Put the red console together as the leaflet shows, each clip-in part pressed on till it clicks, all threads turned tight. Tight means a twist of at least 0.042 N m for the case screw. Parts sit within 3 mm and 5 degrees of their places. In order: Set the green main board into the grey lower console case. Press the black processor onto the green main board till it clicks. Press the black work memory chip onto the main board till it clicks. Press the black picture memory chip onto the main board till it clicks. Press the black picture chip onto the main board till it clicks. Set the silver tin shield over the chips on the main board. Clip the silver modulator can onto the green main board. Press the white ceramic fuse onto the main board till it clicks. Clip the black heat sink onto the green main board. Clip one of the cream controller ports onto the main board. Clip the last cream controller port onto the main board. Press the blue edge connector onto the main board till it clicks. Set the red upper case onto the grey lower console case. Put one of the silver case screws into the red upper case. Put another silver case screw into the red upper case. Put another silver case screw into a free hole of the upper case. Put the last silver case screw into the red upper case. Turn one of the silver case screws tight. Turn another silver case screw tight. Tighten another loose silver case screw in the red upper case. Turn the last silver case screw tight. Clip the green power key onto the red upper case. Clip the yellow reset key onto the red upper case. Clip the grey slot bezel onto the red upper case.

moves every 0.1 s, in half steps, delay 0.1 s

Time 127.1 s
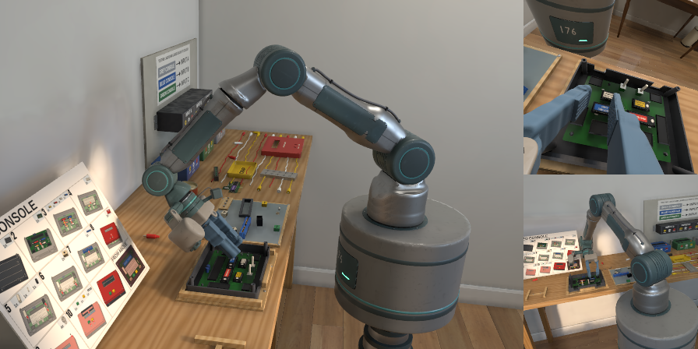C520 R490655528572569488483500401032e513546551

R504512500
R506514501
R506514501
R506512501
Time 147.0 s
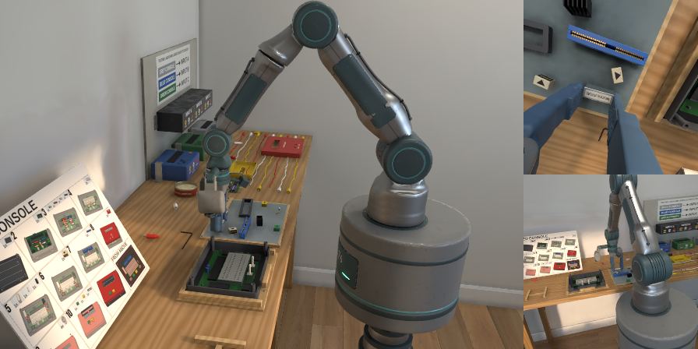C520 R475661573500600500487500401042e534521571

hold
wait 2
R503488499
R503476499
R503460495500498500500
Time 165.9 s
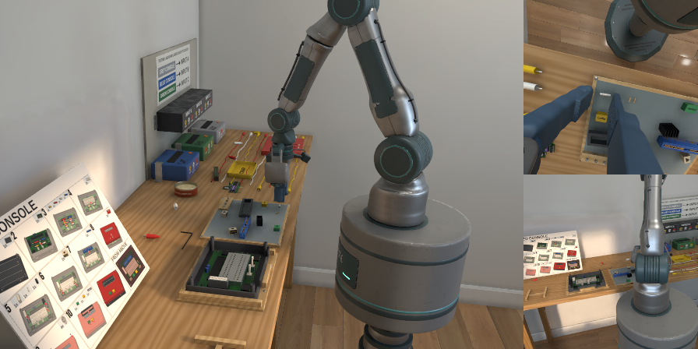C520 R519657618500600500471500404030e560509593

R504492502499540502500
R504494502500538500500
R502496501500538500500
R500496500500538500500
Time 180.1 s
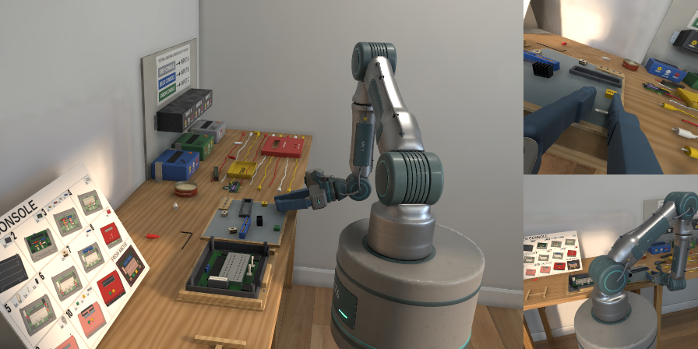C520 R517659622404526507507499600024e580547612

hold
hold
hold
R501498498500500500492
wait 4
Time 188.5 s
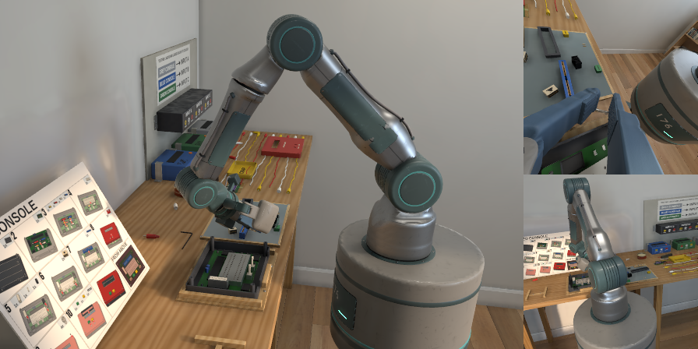C520 R504647550553562557577493436018e520525517

R490502480503460503500
R488504479503460503500
R489506477505462504500
R490512478505464504500
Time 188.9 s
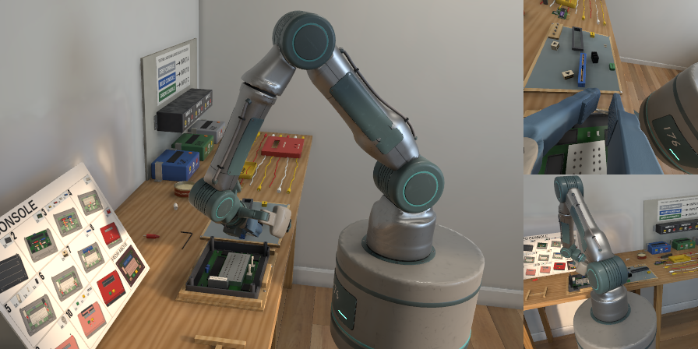C520 R501648546533561572592496461018e523524508

R490518480503466503500
R493526486501474503500
R497530492501484503500
R499520497
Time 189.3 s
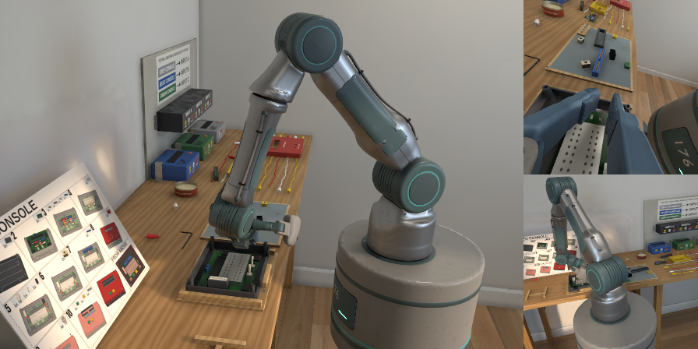C520 R499653542515560579598499482018e523526502

R501506498500498500500
hold
hold
hold
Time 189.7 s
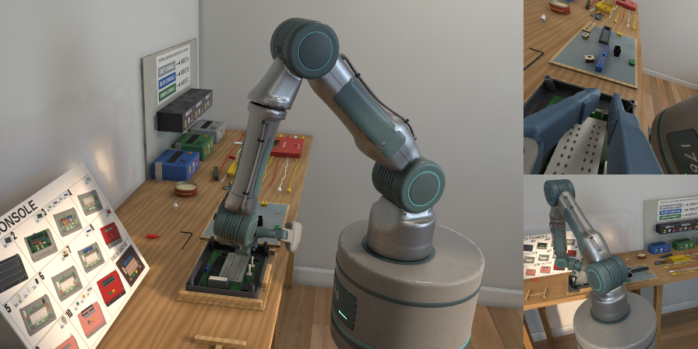C520 R499655541513560579599499484018e522527501

hold
R503498503
hold
hold
hold
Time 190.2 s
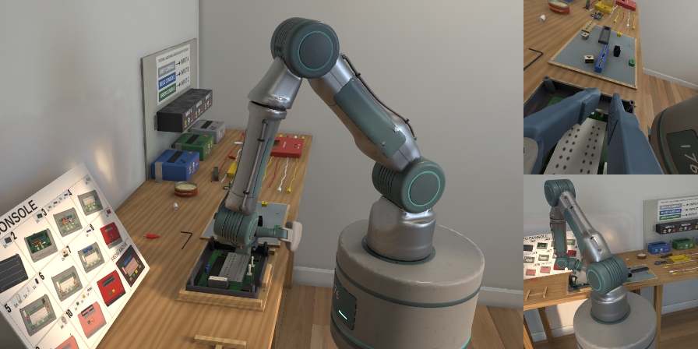C520 R499655542513560579599499484018e522527502

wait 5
R497506503
R494514504500502500500
R495516502
R500512500
hold
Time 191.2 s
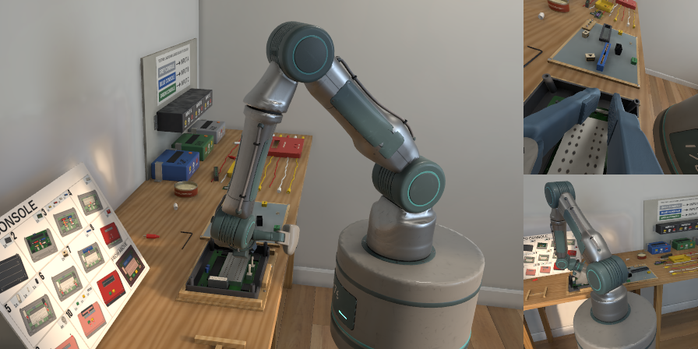C520 R498658542515559579598499483019e519529501

R502504501500500500505
hold
hold
hold
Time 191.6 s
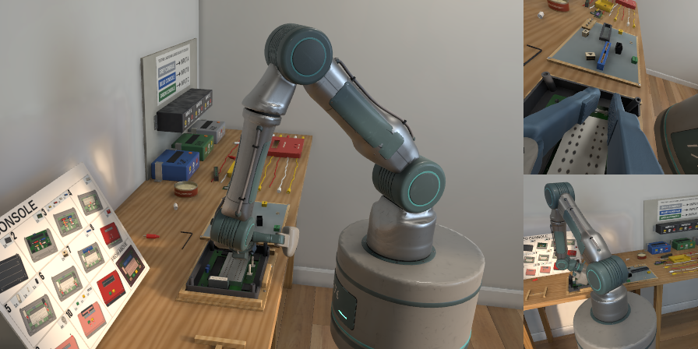C520 R498658542514559579598499483024e519530501

R502498501
R502490501
R504482500
R504482500
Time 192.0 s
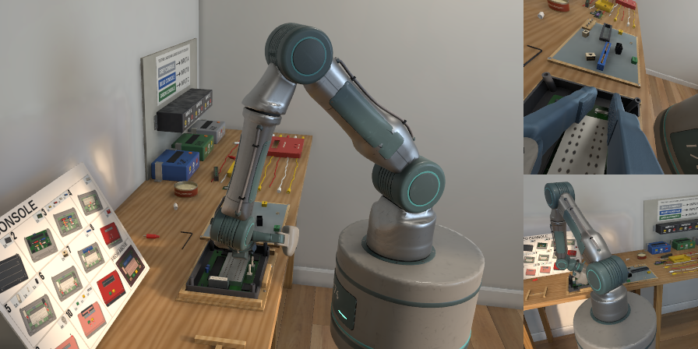C520 R498657542515559579598499483024e520529502

R502488501497500501500
R498496499488500503500
R498500499475500506500
R498500499466500506500
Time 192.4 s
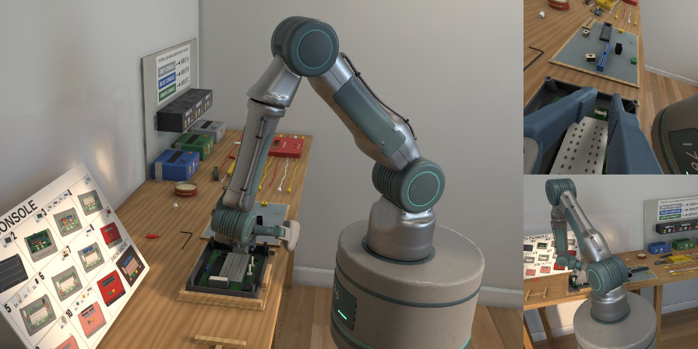C520 R498656542513567574599499483024e524524505

R498502499462500507500
R495502496462500507500
R495500496464500507500
R495500496463500509500
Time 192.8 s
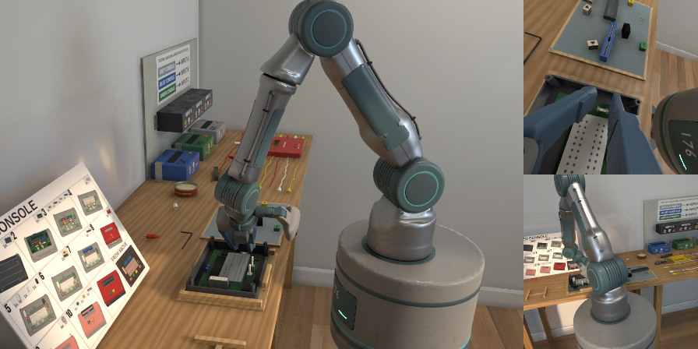C520 R497656541510584553599499483024e532516515

R497500497461502508500
R495500496462502507500
R495500496464500507500
R496498494464500507500
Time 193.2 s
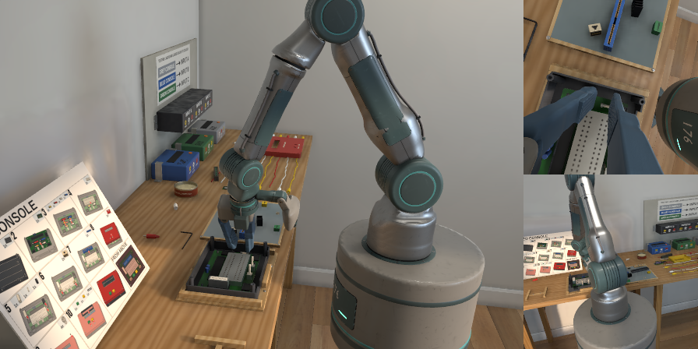C520 R496657540506596528599499483024e539512524

R497496497464500507500
R495498496465500508500
R495498496468500507500
R497500497480500504500
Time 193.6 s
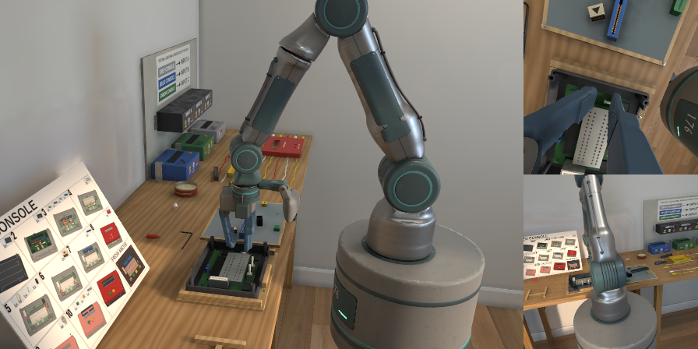C520 R495657540501600503598500483024e542510531

R500504500
R501508498
R501510498
R503514499
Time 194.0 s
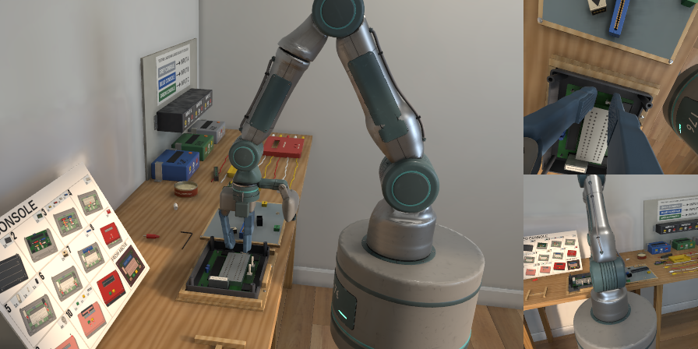C520 R494659540500600500599500483024e541511533

R503516497
R505514498
R504512500500500500500
R504504500
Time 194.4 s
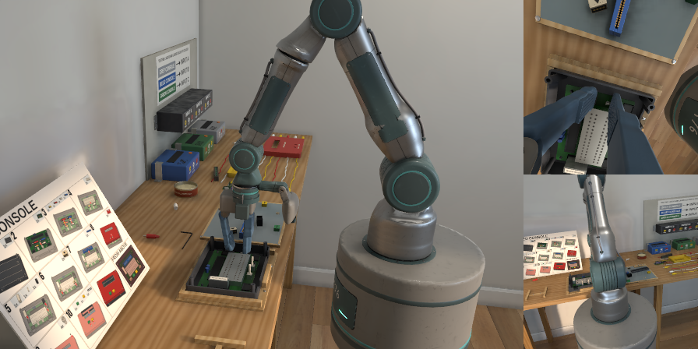C520 R494659540500600500599500483024e540511533

R505494498
R508484497
R510478498
R509482500
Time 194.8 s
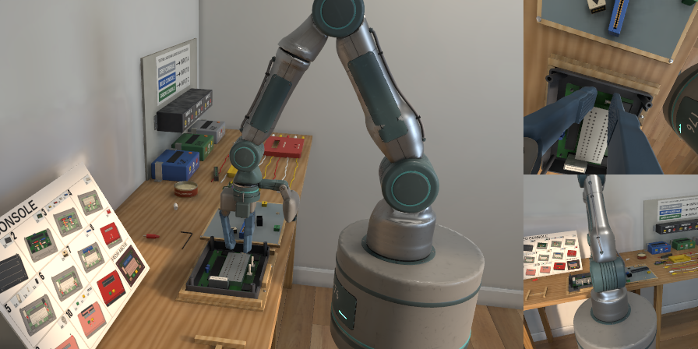C520 R495657539500600500599500483024e543510532

hold
hold
hold
hold
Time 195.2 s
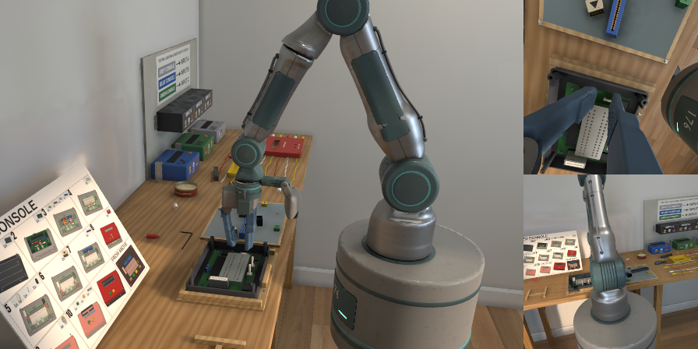C520 R495656539500600500599500483024e544509532

hold
R502498496
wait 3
R503488499
R504478502500502500507
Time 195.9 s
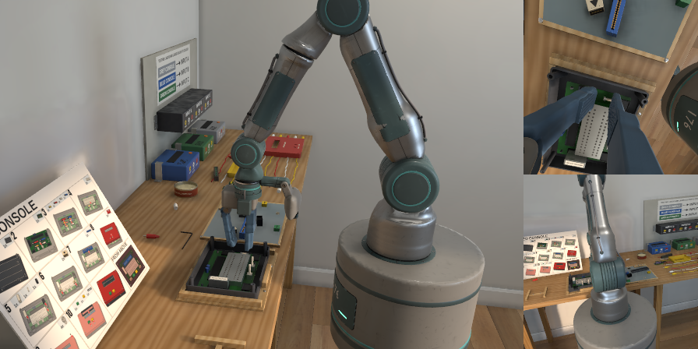C520 R495656539500600500599500483024e544509532

R505470509500508500500
R507470519500516500500
R511476529500526500500
R511480538500532500500
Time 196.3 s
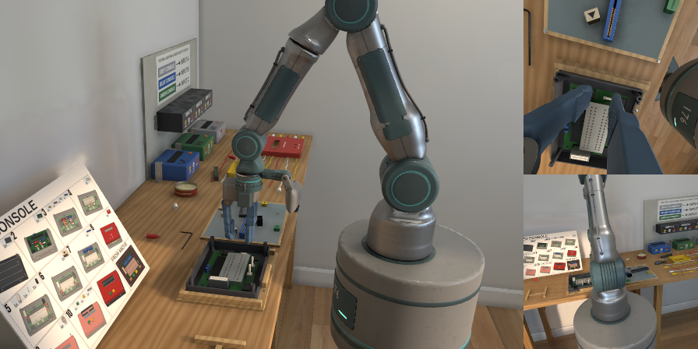C520 R496651542500600500597500475031e550507533

R514486542500536500500
R513490543500538500500
R513492543502538501500
R513492543502536501500
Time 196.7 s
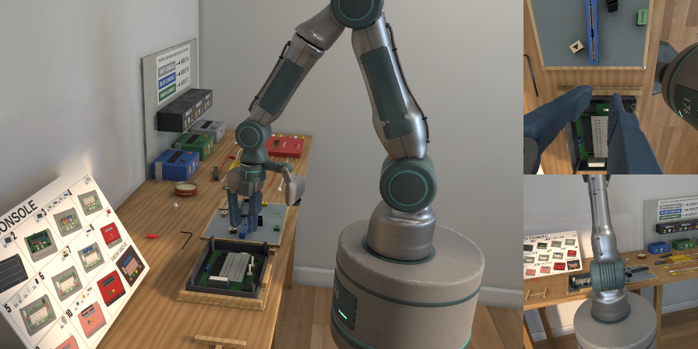C520 R498648551500600499587499450031e552506536

R516492542500536500500
R515490544500536500500
R513490543503538499500
R514492542503538499500
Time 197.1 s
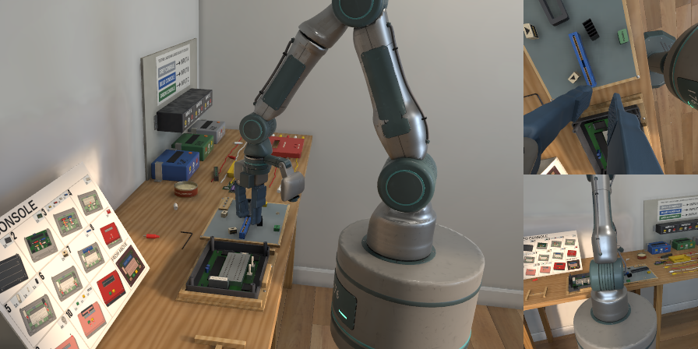C520 R501647561500600499570500429031e554506540

R514492542500536500500
R515492544500536500500
R513492543502538501500
R514492542503538499500
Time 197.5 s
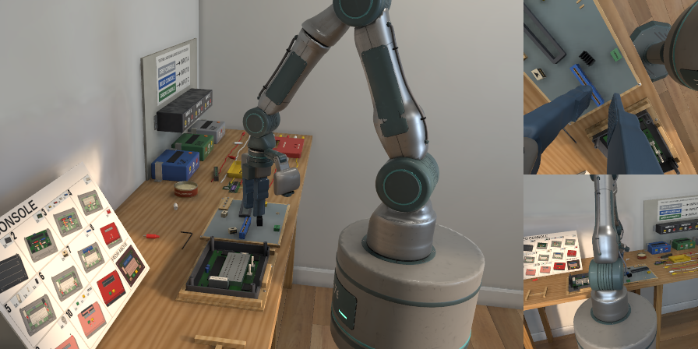C520 R503645570500600499548499412031e556506543

R514492542501536498500
R514494542500536500500
R514496542502536501500
R513500539502532501500
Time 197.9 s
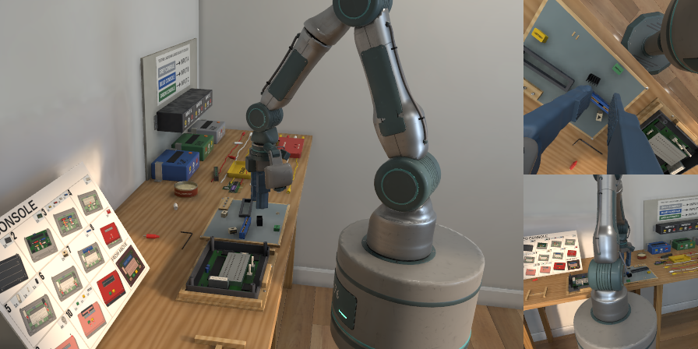C520 R505645579500600499522499402031e556506547

R511508529502524501500
R507514519500516500500
R506510507501508498500
hold
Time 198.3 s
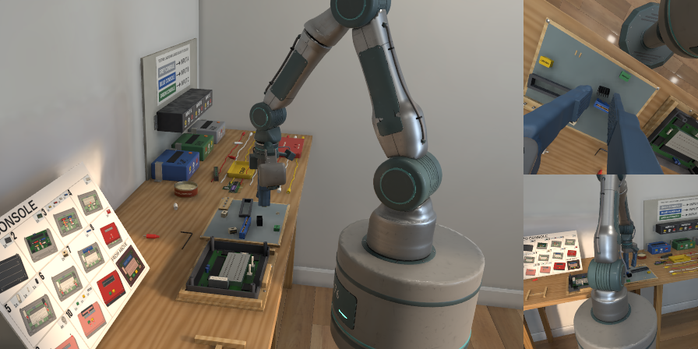C520 R507647585500600499506499400031e555508550

R502498496502500501500
hold
R503498499
hold
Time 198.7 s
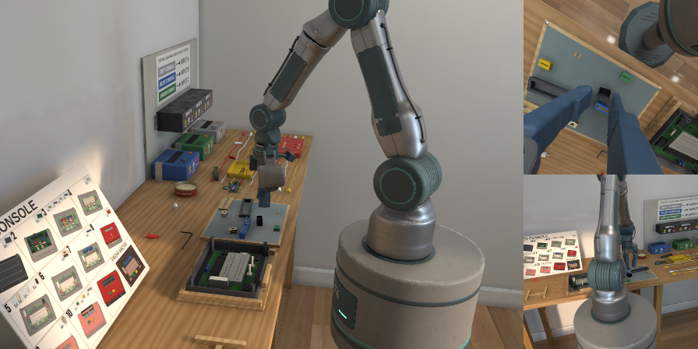C520 R507647585500600500506500400031e555508550

R503500499
R499516497
R500532496500502500500
R498542495
R500542496
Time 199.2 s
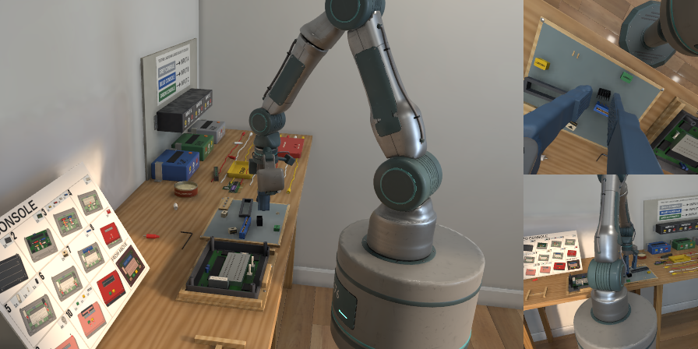C520 R507652585500600500505500400031e551510553

R502534496
R502524496
R501518498
R503516499
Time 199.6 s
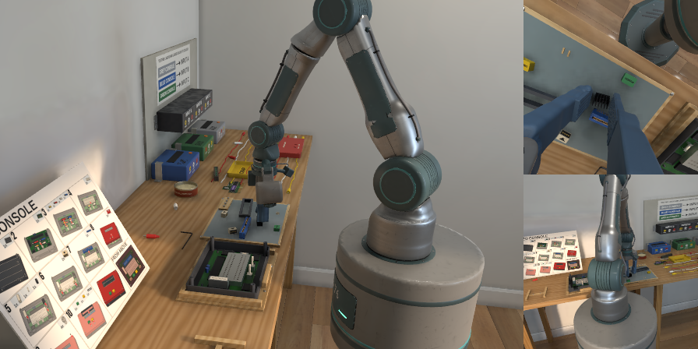C520 R506659584500600500505500400031e546513556

R502508501
R501500503
hold
hold
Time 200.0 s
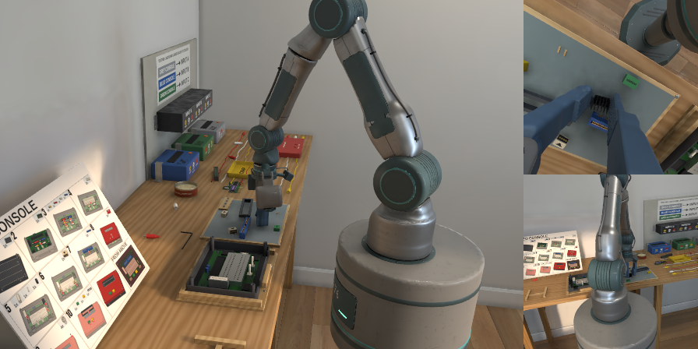C520 R506661585500600500505500400031e545514557

R503498499500500500486
hold
hold
hold
hold
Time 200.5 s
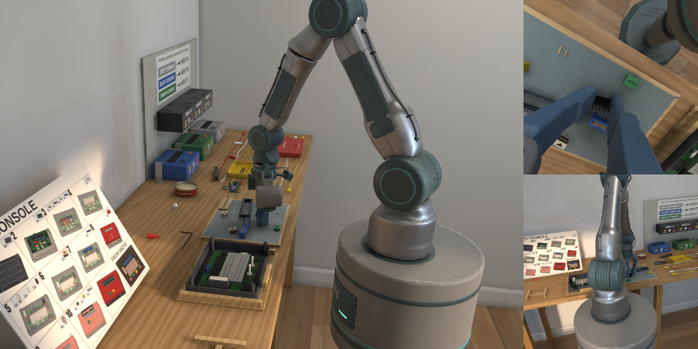C520 R506661585500600500505500400024e545514557

hold
R501488498
R502476496500500500490
R500462491500494500500
R497454483500486500500
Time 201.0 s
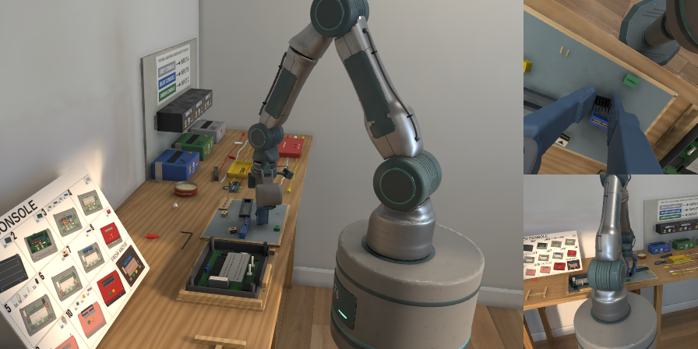C520 R506658584500600500505500400024e548512554

R489456471500476500500
R485466462500466500500
R484478458500462500500
R484484458500462500500
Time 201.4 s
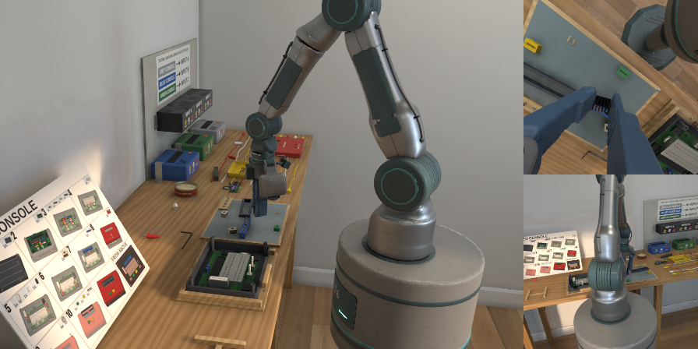C520 R504650578500600500525500403024e551508548

R483488457500462500500
R483492455500462500500
R483494455499462502500
R485494456499462502500
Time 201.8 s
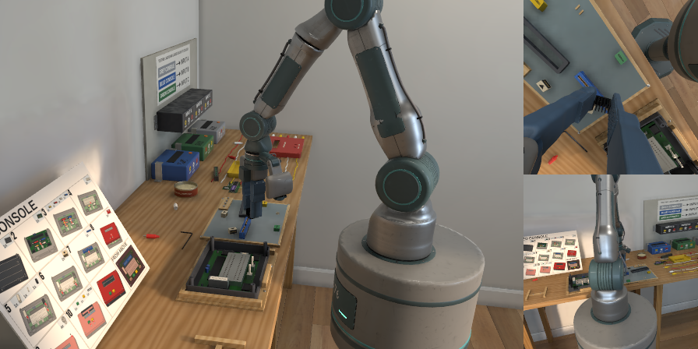C520 R500649569500600501551501414024e551507543

R484494458500462500500
R483494457500462500500
R483494455500462500500
R485494456500462500500
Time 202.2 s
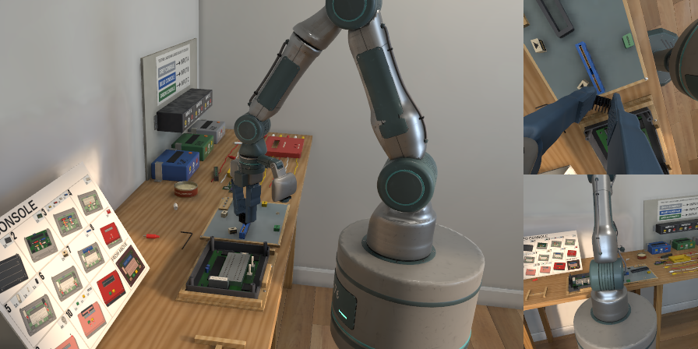C520 R496648560500600501573501432024e550507539

R485496456500462500500
R483496457497462501500
R483500457497462501500
R483502457500462500500
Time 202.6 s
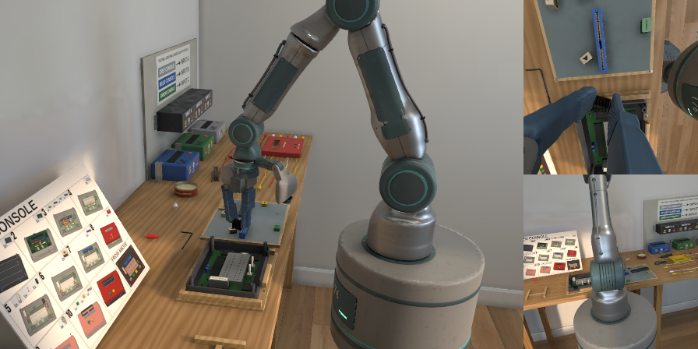C520 R492647551500600501589501455024e549507535

R484510458500462500500
R485520460499466502500
R491530472499476502500
R496534485500486500500
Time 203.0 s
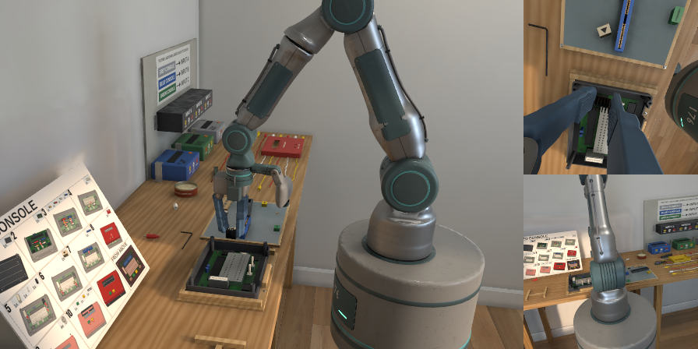C520 R489651542499600501598501479024e544509532

R501522494
hold
hold
hold
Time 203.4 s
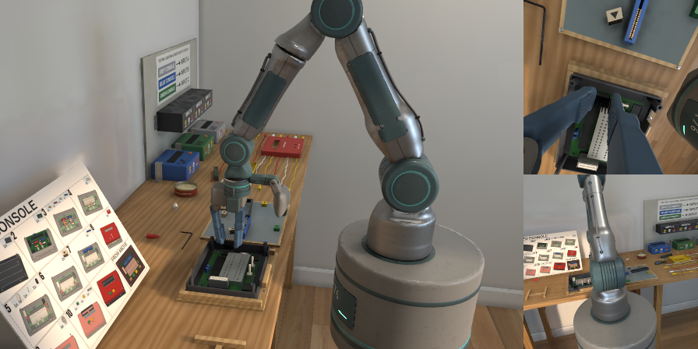C520 R489655541500600501599501483024e541511533

hold
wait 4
R496504498500498500500
R494512499498496499500
R496512500
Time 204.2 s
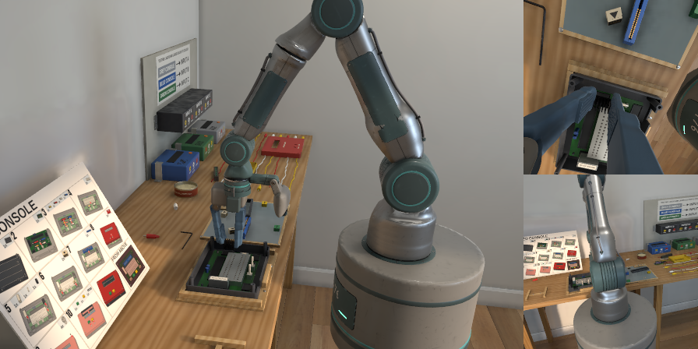C520 R488656541500600501599500484024e539512533

R500506500
R503504499
R503506499
R503508499
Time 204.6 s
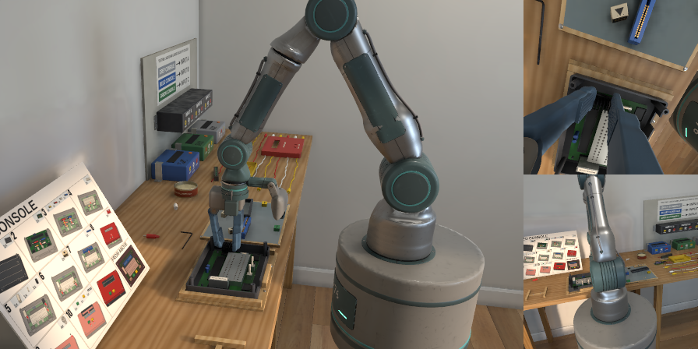C520 R487658541500600500599500485024e537513533

R503510499
R503516499
R503520499
R500520500
